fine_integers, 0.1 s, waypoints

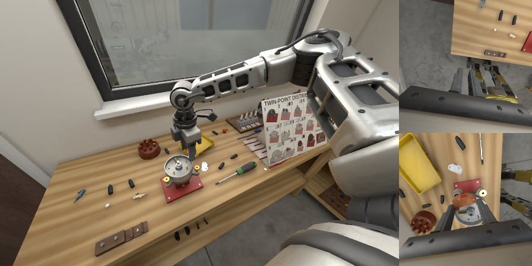R 434 -152 160, 0 -1 -100, -100 -5 0, 52. L 330 300 290, 0 -1 -100, -9 -100 1, 14. Base. Head -27 38. Camera 117 -38 505, 71 -35 -61, -45 -89 0
43362,-15181,16017,22704,-21651,84,5189,32953,30040,29001,31324,-1348,52,1372,0,0,0,-4648,6619

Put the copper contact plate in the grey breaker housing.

42599,-13132,14717,21695,-22775,41,4189,32947,30018,29005,31320,-1347,54,1372,-1,-2,0,-4645,6620
